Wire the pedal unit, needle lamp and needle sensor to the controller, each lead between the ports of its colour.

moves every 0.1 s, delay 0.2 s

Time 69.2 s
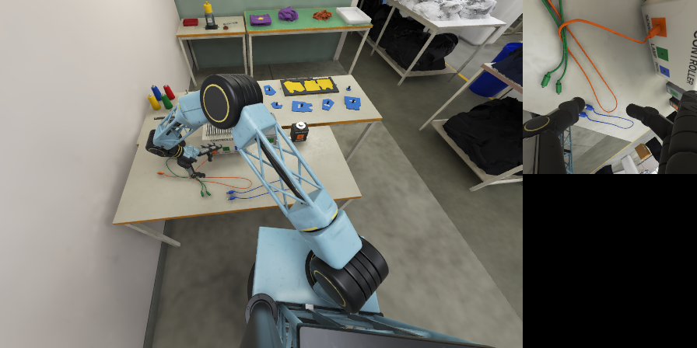C558 R427695385545589511553464577063t500447676i530620661m500534662r470624657e485567346

R491506485489526507500t500511486m500495500e515515519
R489510482490524508500t500510485m500495500e525520528
R485516475490519509500t500510490m500496500e528526531
R481522471492514509500t500508495e522530528
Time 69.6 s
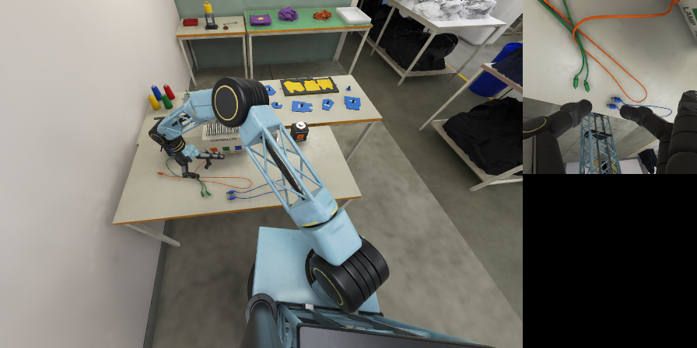C558 R423698378534592483580481556040t500462663i530620661m500525660r470624657e491574355

R481526474495508506500t500507499e508529518
R486525481t500506501e497523508
R493515490t500506501e495512502
Rt500504499i500504497m500495498r500499501e499504501
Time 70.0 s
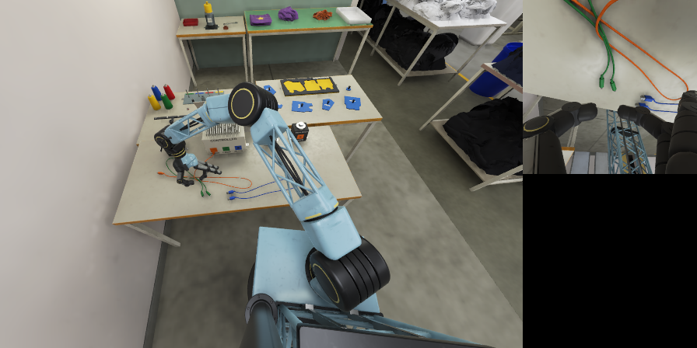C558 R416706368524593472588492546029t500470657i530620661m500522660r470624657e496583362

Rt500500499i500504496m500500501r500501500
R501500500t500502500m500501500
R500505500t500505498i500500499m500494497r500498502
R499520500t500502501i500501499m500501500r500499500
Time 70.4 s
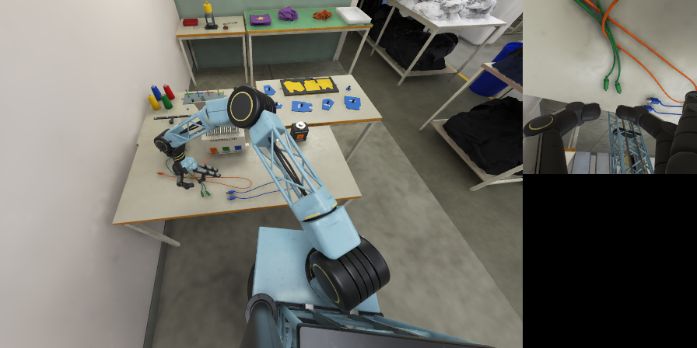C558 R414709366523593472588492546024t500473657i530623658m500521660r470625656e495586362

R498535501500499500500t500502501
R498544501t500500501r500502498
R499542501r500503497
R500532501r500503497
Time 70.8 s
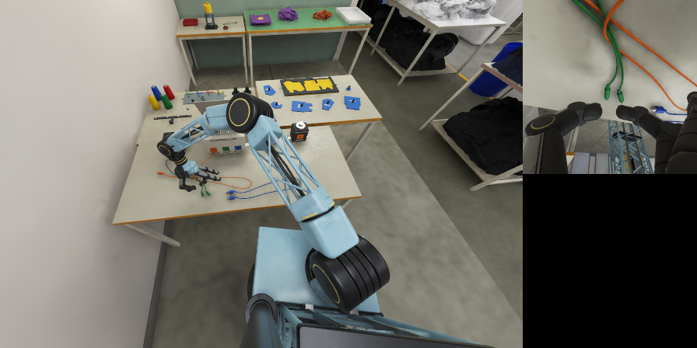C558 R414719367524593471588492547021t500476658i530624657m500520659r470620661e493591363

R501521501r500505496
R501510500e497503499
Rr500505496
Rr500504496
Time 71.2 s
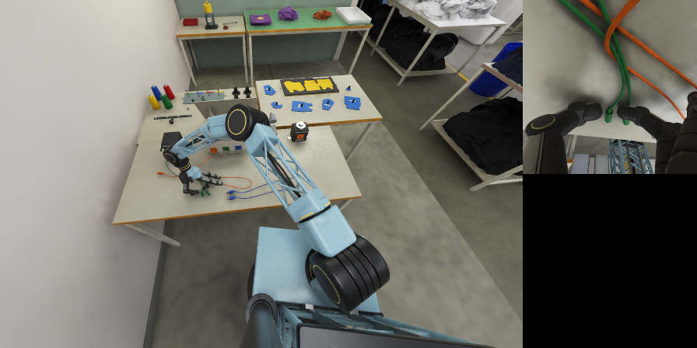C558 R414731367523593471588492547022t500477657i530624657m500521660r470622660e490602364

Rt500499501r500502498
hold
R500501501t500499502
hold
